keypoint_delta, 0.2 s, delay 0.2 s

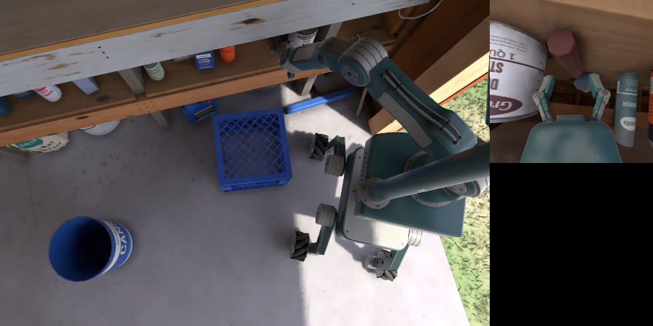R 145 1276 716, -13 71 69, -93 16 -33, 53. Base. Camera 1851, 1 98 19, 100 -1 0

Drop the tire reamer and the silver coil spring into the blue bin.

R484530539500500500500500499 B500500500
